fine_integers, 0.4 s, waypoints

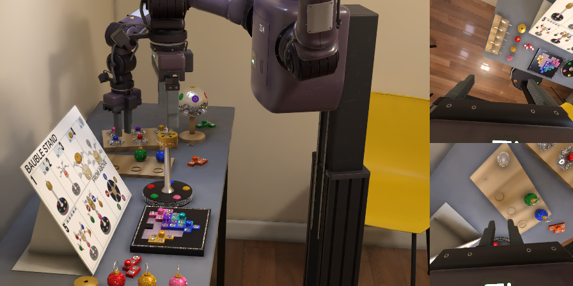R 467 -261 143, 0 0 -100, -78 -63 -1, 26. L 433 463 456, 0 0 -100, 0 -100 0, 110. Base. Camera 603 1719 899, -19 -91 -37, -98 20 2
46742,-26078,14348,-28317,13486,-31,2552,43300,46341,45551,31396,1,-26,11000,0,0,0

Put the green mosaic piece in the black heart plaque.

48858,-40853,13094,-24280,19953,-61,2552,43331,46295,45561,31410,-2,-42,11000,-4,5,-5
